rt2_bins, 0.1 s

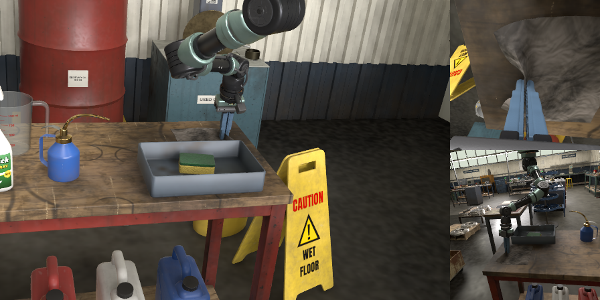R 538 -109 22, 21 -5 -98, 3 100 -4, 3. Camera -1005 468 731, 85 -32 -42, -30 -95 12

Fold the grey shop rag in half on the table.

0 128 133 138 114 129 128 246
